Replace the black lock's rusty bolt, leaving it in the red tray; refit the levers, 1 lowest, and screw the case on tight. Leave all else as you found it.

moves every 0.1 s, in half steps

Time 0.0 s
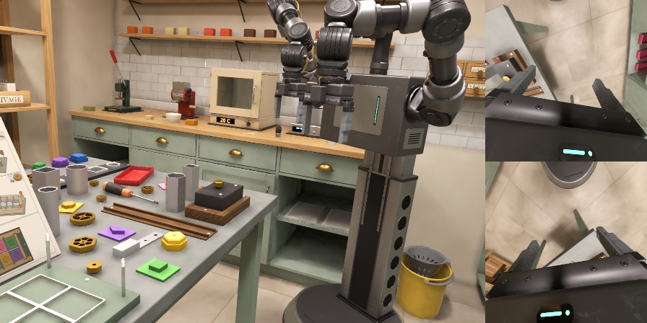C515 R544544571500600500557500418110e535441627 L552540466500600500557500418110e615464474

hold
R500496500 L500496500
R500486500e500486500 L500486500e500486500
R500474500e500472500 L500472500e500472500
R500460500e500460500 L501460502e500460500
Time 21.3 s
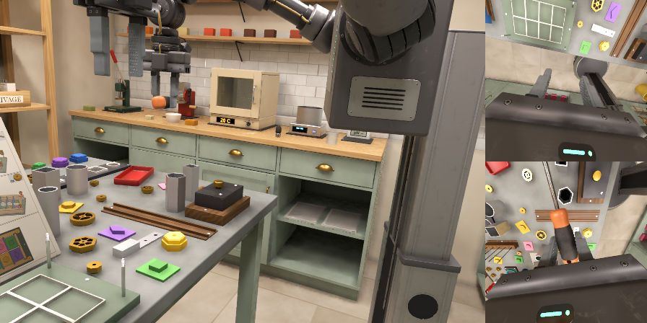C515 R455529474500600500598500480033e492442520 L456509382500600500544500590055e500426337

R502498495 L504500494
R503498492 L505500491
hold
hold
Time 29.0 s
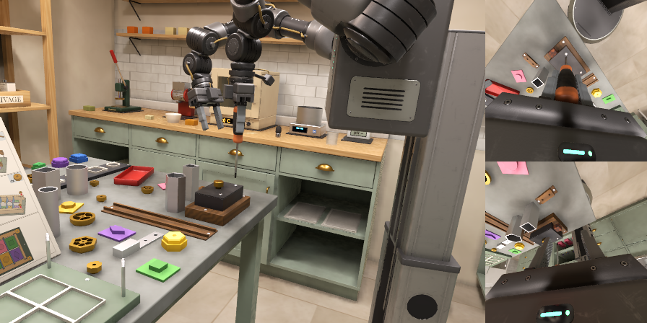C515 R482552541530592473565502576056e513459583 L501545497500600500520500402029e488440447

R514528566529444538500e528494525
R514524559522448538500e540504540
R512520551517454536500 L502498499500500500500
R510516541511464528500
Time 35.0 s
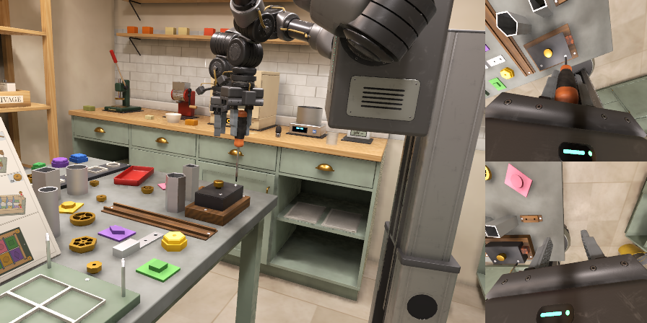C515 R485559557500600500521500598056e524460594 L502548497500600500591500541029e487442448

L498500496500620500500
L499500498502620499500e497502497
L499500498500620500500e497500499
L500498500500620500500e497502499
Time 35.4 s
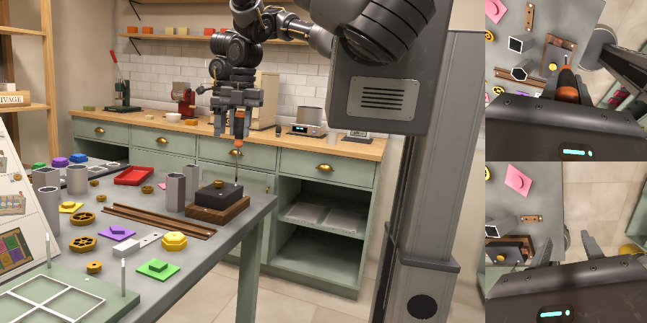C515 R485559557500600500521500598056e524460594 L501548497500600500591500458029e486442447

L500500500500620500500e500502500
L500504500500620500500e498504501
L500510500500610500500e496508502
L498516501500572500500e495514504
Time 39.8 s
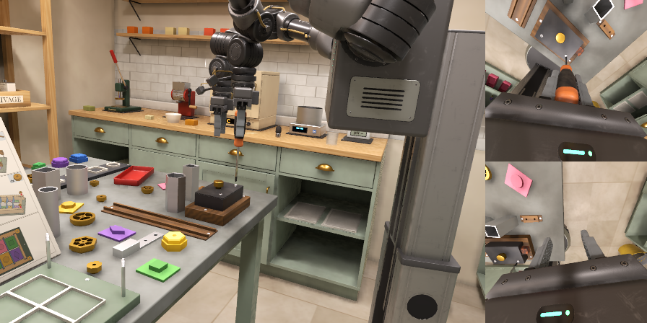C515 R485559557500600500521500598056e524460594 L502547497500600500507500600029e483447446

L499498498500620500500
L499498498500622500500
L502500499502618499500e506488500
L501500497502618499500
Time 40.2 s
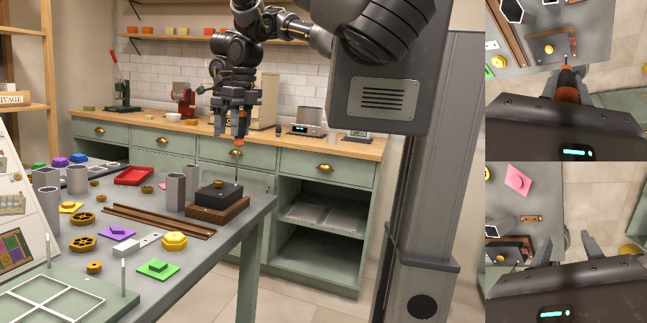C515 R485559557500600500521500598056e524460594 L502547497500600500580500559029e486442447

L499500498500618500500e499498498
L499498498500620500500
L500498500500620500500e497502499
L499500498500620500500e497502497
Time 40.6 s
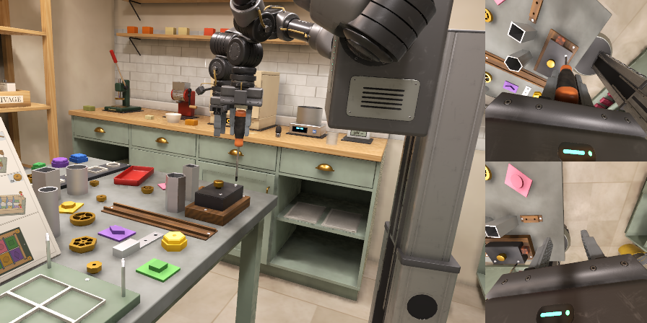C515 R485559557500600500521500598056e524460594 L502547497500600500598500478029e487442447

L500500500500620500500
L497500499500618500500e500500500
L499502498500620500500
L500506500500620500500e494510500
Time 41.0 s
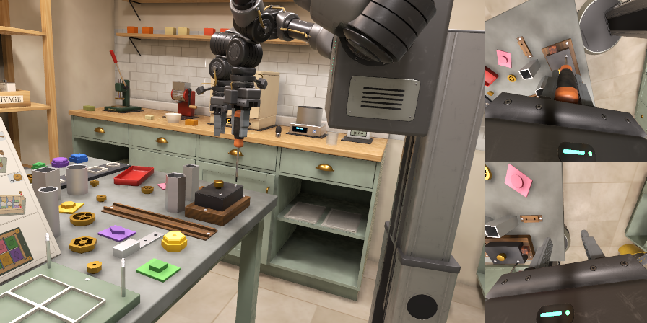C515 R485559557500600500521500598056e524460594 L501548496500600500547500412029e487441447

L500512500500594500500
L500516500500548500500e490522502
L500516500500488500500e480534498
L502508499500430500500e475538493
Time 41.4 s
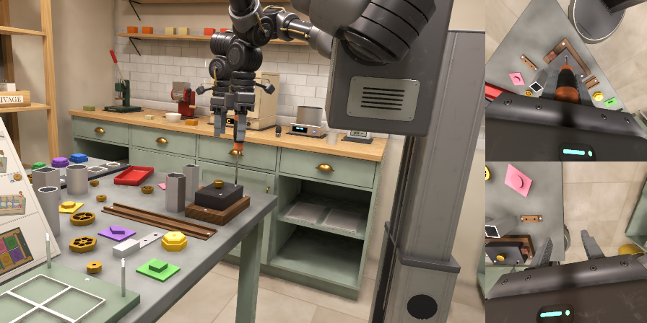C515 R485559557500600500521500598056e524460594 L501550497499600500529500404029e485446448

L502504499502394499500
L500504500501380497500
L500504500501378497500
L503504501502380499500
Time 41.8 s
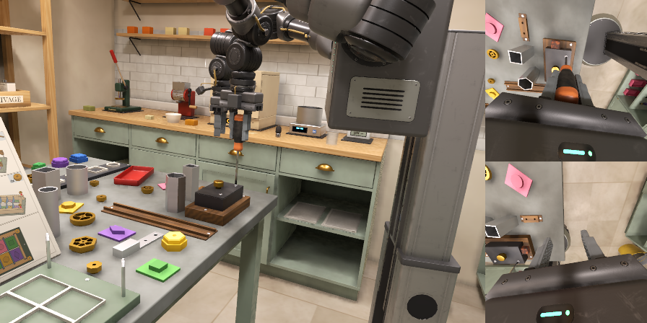C515 R485559557500600500521500598056e524460594 L501550497500600500590500457029e481452446

L503504501500378500500
L501504502502378499500e488524496
L501504502502378499500e492514497
L501504502502378499500
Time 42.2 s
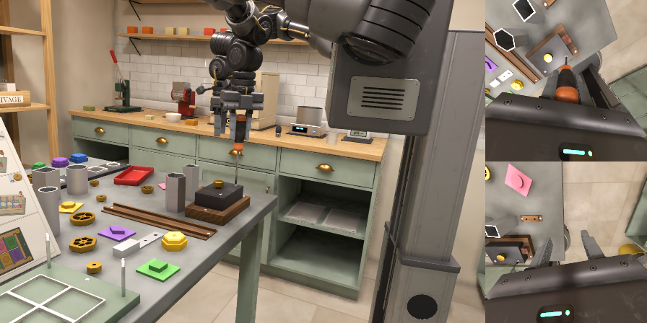C515 R485559557500600500521500598056e524460594 L502550497500600499592500540029e479456446

L501502502502378499500
L501502502502380499500e495512498
L499502503502378499500e497504497
L499502503500378500500
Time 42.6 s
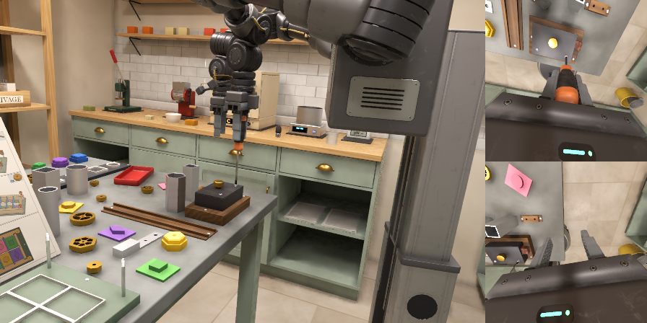C515 R485559557500600500521500598056e524460594 L502550497500600500530500595029e478459445

L499502503500378500500e500500500
L499502503501378502500
L500502500501380502500e503492501
L498502501501380502500e499498498
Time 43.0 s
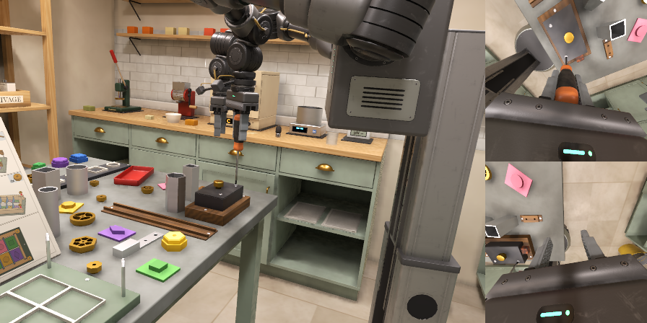C515 R485559557500600500521500598056e524460594 L502550497500600500447500585029e478459446

L498502501502378499500e497504497
L498502501500380500500e500500500
L498502501500380500500
L499502498500380500500e502496499
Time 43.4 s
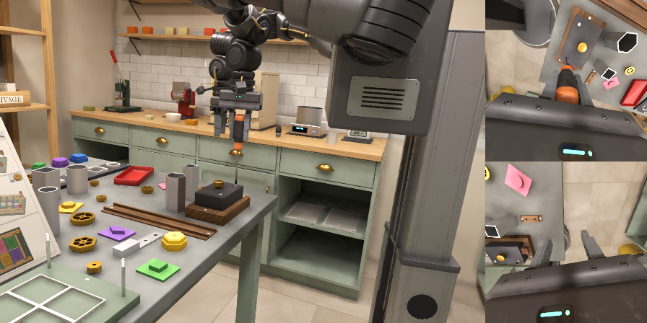C515 R485559557500600500521500598056e524460594 L501550497500600500401500515029e478459445

L499502498501406502500
L499502498500452500500
L500502500500486500500
L500502500500498500500
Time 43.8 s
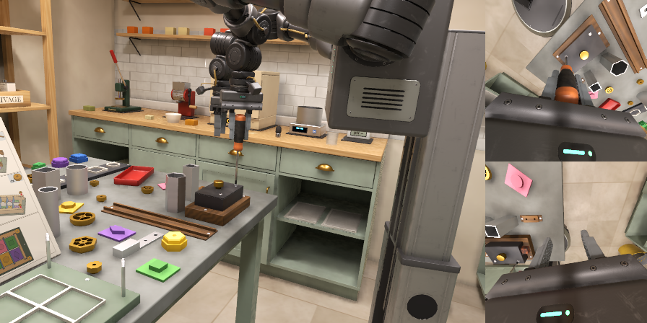C515 R485559557500600500521500598056e524460594 L501550497500600500402500483029e478459445

hold
L500500500
L500490500
L500478500500510500500e506476498
L500480500500548500500e511466500
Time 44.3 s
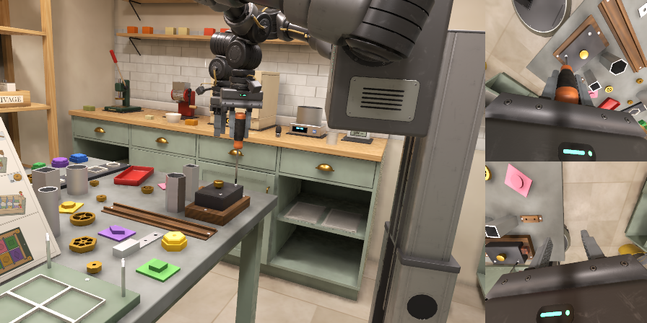C515 R485559557500600500521500598056e524460594 L501548497500600500401500485029e478457445

L502490499500590500500
L502498499500614500500
L500498500500618500500
L500500500500618500500
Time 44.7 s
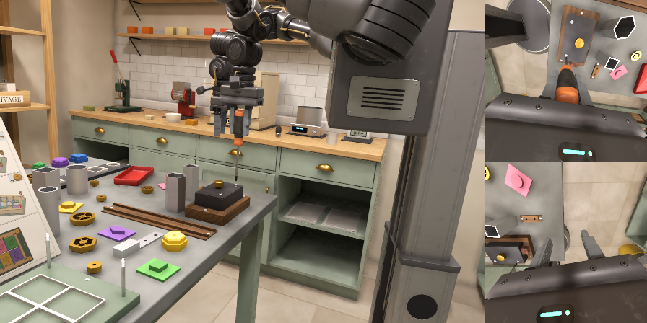C515 R485559557500600500521500598056e524460594 L501547497500600500416500555029e480452445

L502500499500620500500e517470504
L502500499500620500500
L502498499502618499500
L502498499502618499500
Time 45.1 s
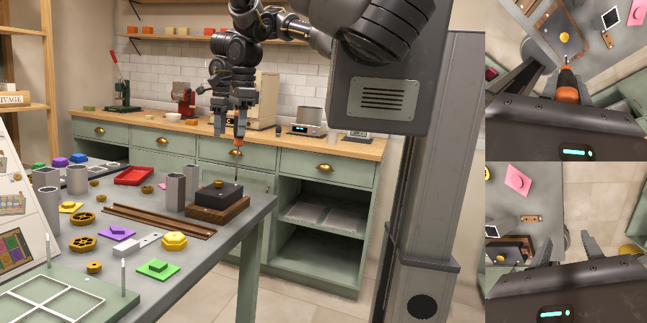C515 R485559557500600500521500598056e524460594 L501547497500600500486500599029e484446446

L501498497500620500500e519470505
L499500498500620500500
L500500500500620500500e507490501
L502500499502620499500
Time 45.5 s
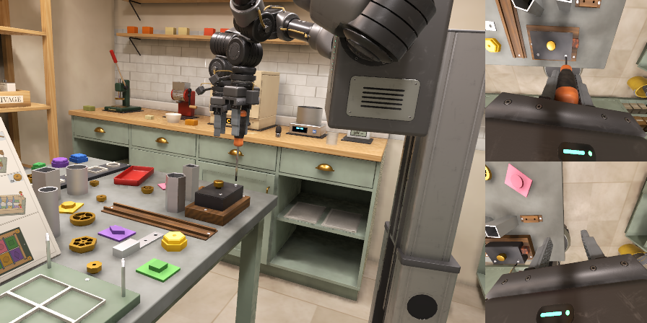C515 R485559557500600500521500598056e524460594 L502547497500600500566500575029e487442447

L499498498502620499500e498498496
L498498496500620500500
L499500498500620500500e496506500
L499500498500618500500
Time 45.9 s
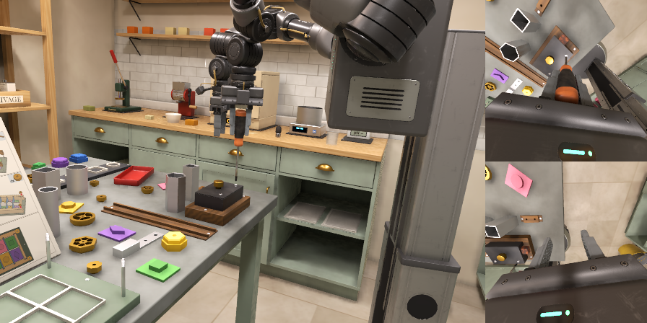C515 R485559557500600500521500598056e524460594 L501547497500600500600500499029e487441447

L500500500500618500500e497502499
L499498498500620500500e502498499
L500500500502620499500e497502497
L499504498500620500500e498502501
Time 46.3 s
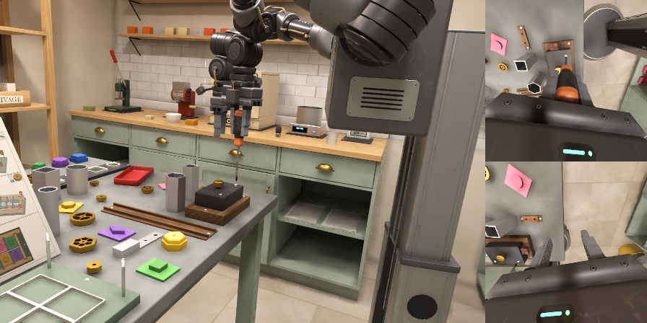C515 R485559557500600500521500598056e524460594 L501547497500600500565500424029e487442447

L499510498500612500500e497508503
L500516500500572500500e493518503
L501516502500520500500e490522502
L500510500500458500500e487524499
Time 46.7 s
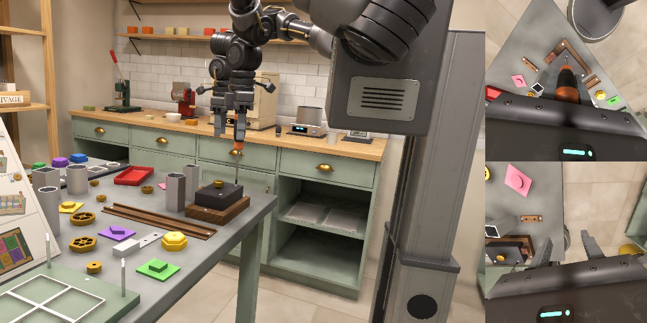C515 R485559557500600500521500598056e524460594 L501550497500600500519500402029e485445448

L502504499500410500500
L502502499500384500500
L502502499502380499500
L500502500502378499500
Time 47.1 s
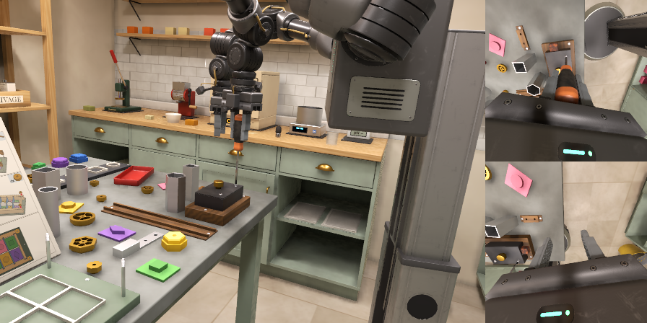C515 R485559557500600500521500598056e524460594 L501550497499600500579500439029e482450447

L500502500502378499500
L501502502501378497500
L501502502502378499500
L501502502500380500500e493516499
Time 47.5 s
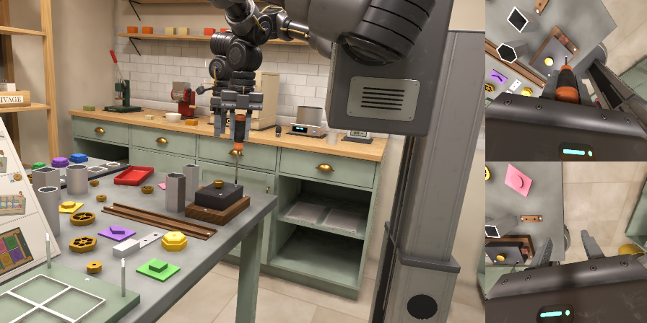C515 R485559557500600500521500598056e524460594 L501550497500600500598500520029e479456446

L501502502502380499500
L501502502502378499500
L501502502500378500500e496514500
L499502503500380500500e500500500
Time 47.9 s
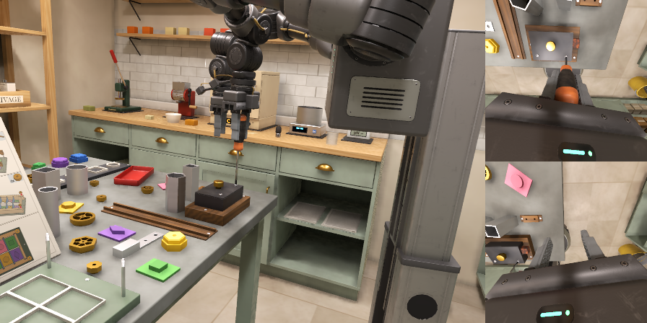C515 R485559557500600500521500598056e524460594 L502550497500600500549500587029e478459445

L501502502500380500500
L501502502501380502500e500498500
L499502503501380502500e499496498
L498502501502378499500e498496496
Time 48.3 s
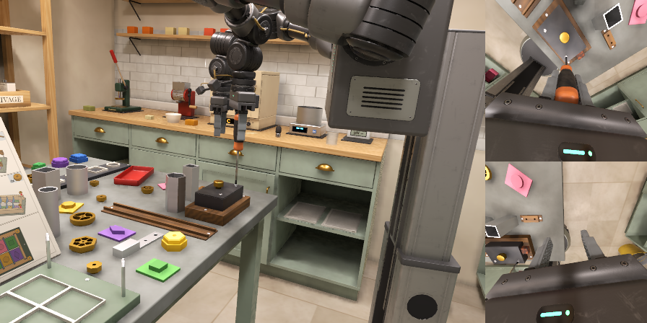C515 R485559557500600500521500598056e524460594 L502550497500600499466501594029e478459446

L498502501500378500500e499498498
L498502501500380500500
L500502500501380502500e500500500
L500502500501380502500e499498498
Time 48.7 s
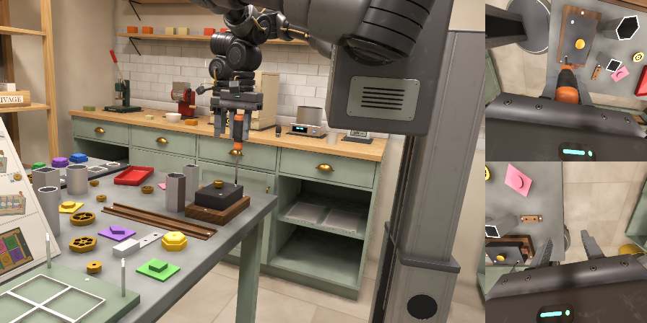C515 R485559557500600500521500598056e524460594 L501550497500600500406500535029e478459445

L497502499500390500500
L498502501500428500500
hold
L500502500
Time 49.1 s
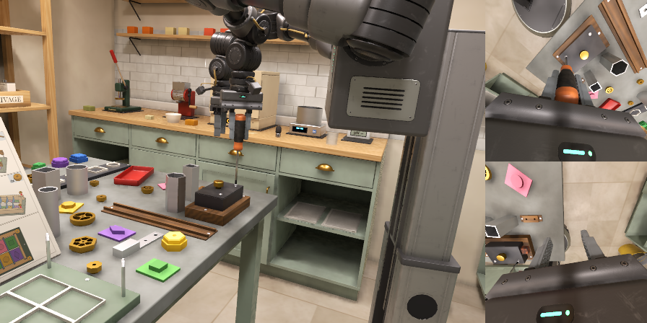C515 R485559557500600500521500598056e524460594 L501550497500600499402500483029e477460445

hold
hold
L500488500e506478498
L500476500500508500500e507466495
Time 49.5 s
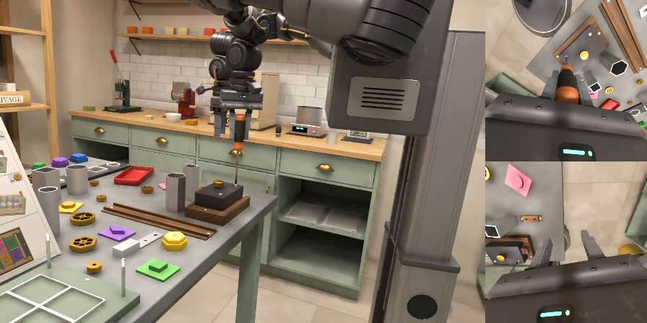C515 R485559557500600500521500598056e524460594 L501549497500600500402500483029e478459445

L500478500500548500500e510466498
L502490499500592500500e508472499
L502500499500614500500e512474504
L500500500500618500500
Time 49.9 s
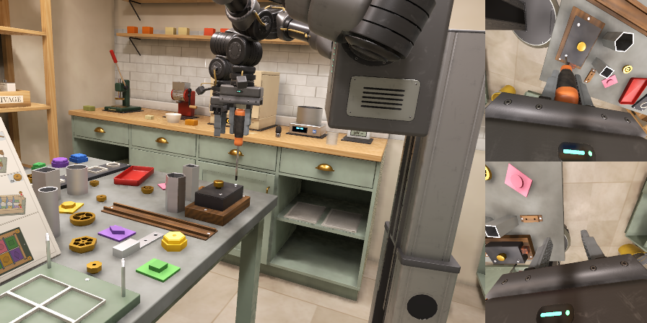C515 R485559557500600500521500598056e524460594 L501547497500600500406500535029e480453445

L500500500500620500500
L502498499502618499500
L502498499502620499500e516470502
L501498497500620500500
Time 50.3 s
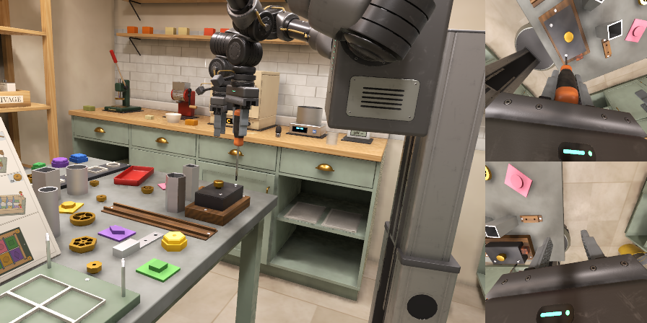C515 R485559557500600500521500598056e524460594 L501547497500600500466500594029e482448446

L502498499500620500500
L502500499500618500500
L500500500502618499500e519474505
L499500498502620499500e514480503
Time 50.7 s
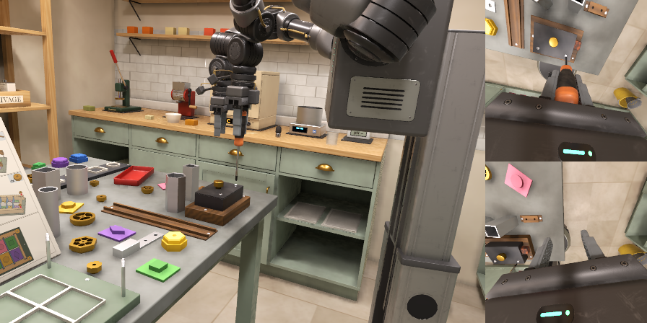C515 R485559557500600500521500598056e524460594 L502547497500600500548500587029e486442447

L501498497500620500500e499496498
L501498497500620500500
L499500498500620500500e499498498
L499500498500620500500e499500498
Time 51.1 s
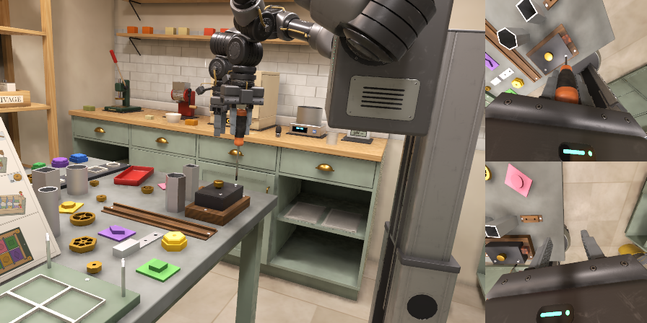C515 R485559557500600500521500598056e524460594 L502547497500600500598500520029e487441447

L500500500502618499500e497502497
L499498498502620499500e498500496
L499498498500620500500e499500498
L499500498500618500500e500500500
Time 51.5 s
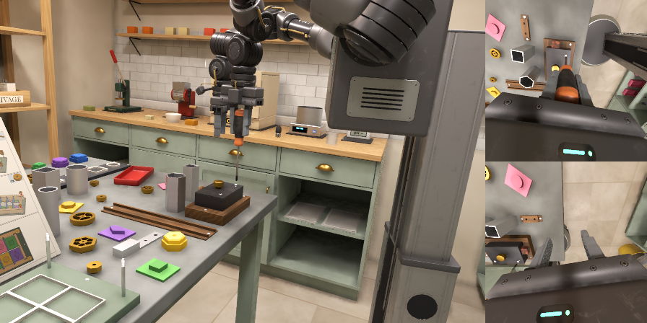C515 R485559557500600500521500598056e524460594 L501547497500600500579500439029e487441447

L498504501500618500500e499504503
L498510501500612500500e494512502
L500516500500574500500
L500518500500522500500
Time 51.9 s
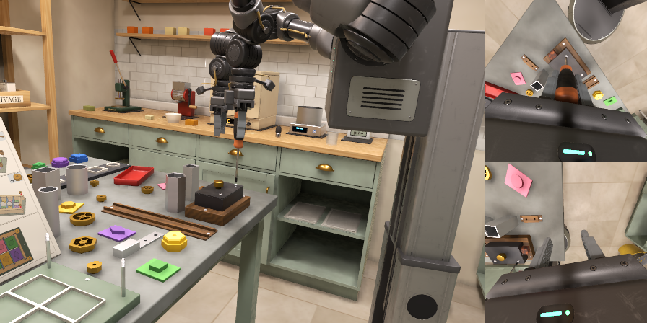C515 R485559557500600500521500598056e524460594 L501549497500600500519500402029e486443447

L500512500500456500500
L502504499500408500500
L502502499500384500500
L502502499502380499500
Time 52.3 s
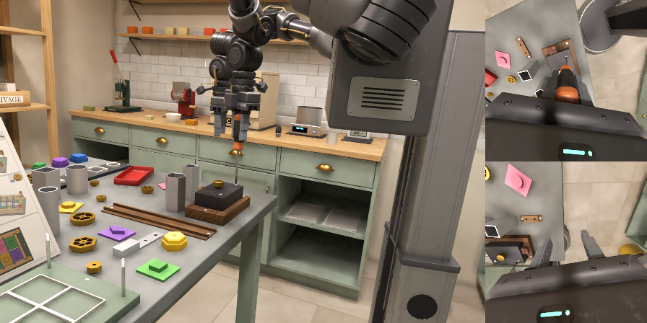C515 R485559557500600500521500598056e524460594 L501550497500600500565500424029e484448447

L502502499502380499500
L502502499502378499500
L501502502500378500500
L501502502499378498500e488524496
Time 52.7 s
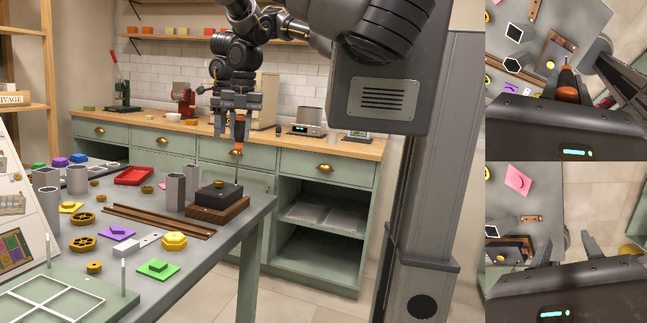C515 R485559557500600500521500598056e524460594 L501550497500600500600500499029e480453446

L501502502502378499500
L503502501502378499500e492516497
L501502502502378499500
L501502502502380499500
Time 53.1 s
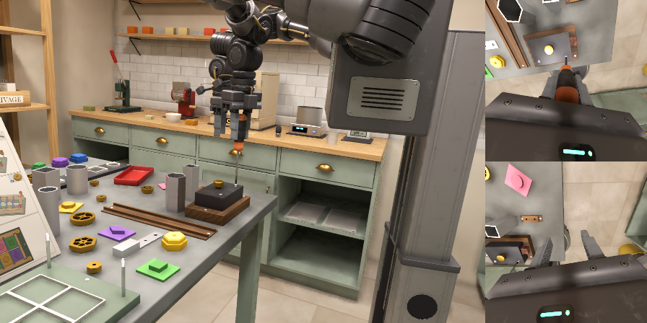C515 R485559557500600500521500598056e524460594 L502550497500600500566500575029e479457446

L501502502500380500500e496514500
L499502503502380499500e500500500
L499500503500378500500
L499500503500380500500e500498500
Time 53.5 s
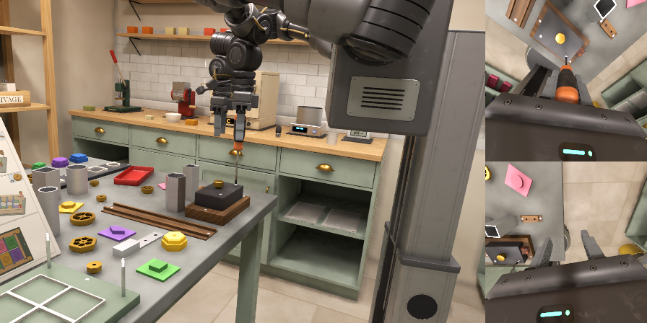C515 R485559557500600500521500598056e524460594 L502550497500600499487501599029e478459446

L498500501501378502500
L498500501503380501500e498498496
L498500501501380502500e498496496
L498500501500380500500e499498498
